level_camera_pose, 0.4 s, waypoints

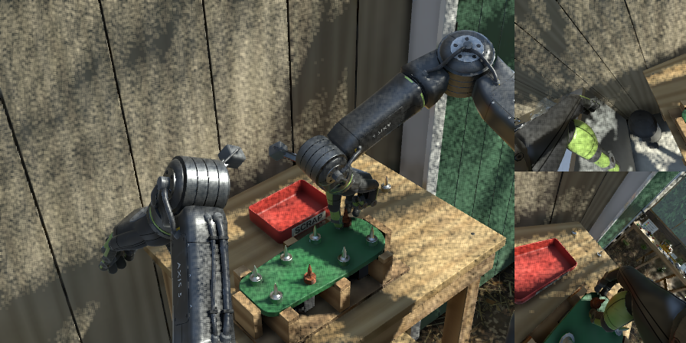R 115 826 983, 1 100 0, 59 0 80, 32, tips 15 23 124, 24 70 125, 6 70 125, -10 40 64, -22 40 57. L -182 660 687, -1 100 0, 85 0 -53, 96, tips 15 12 123, 21 -106 124, 4 -106 125, -13 -107 122, -28 -104 102. Base. Camera 918, -4 59 81, 100 6 0
R529706496501600500559500580032t500500500i500500500m500500500r500500500l500500500 L455665422499600500585500447096t500500500i500500500m500500500r500500500l500500500 B500500500

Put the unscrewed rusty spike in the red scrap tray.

R529707495501600499600499507031r500500502l501500501
